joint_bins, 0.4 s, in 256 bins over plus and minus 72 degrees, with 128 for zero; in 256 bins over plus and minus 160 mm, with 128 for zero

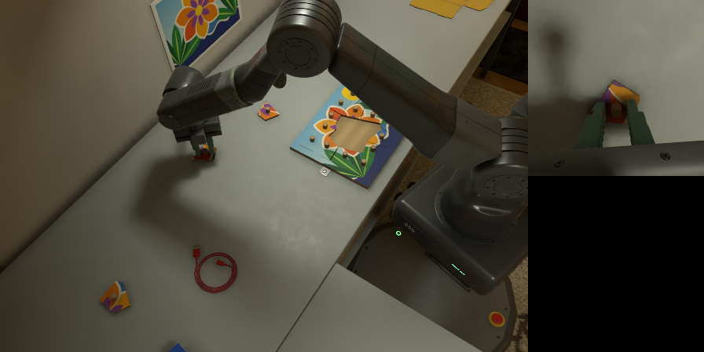R joints 54 65 57 0 58 66, 385 -565 22, 0 0 -100, -86 50 0, 24. Torso joints 468. Base. Camera 653 114 937, -30 -47 -83, -77 63 -8

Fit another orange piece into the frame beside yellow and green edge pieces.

128 128 128 128 128 128 0 128 128 128 128
